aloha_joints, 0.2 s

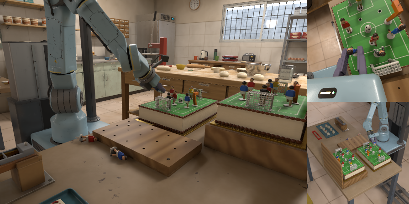R joints 38 9 58 134 59 44 49, 392 224 124, 13 75 -65, 99 -17 0, 22. Torso joints 435. Base. Camera 864 -382 286, -62 73 -27, 76 65 1
[0.669, 0.159, 1.007, 2.334, 1.028, 0.763, 0.853, 0.31, 0.435, 0.000, 0.000, 0.000]

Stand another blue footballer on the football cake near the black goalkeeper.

[0.663, 0.168, 1.006, 2.343, 1.052, 0.740, 0.841, 0.16, 0.435, 0.000, 0.000, 0.000]
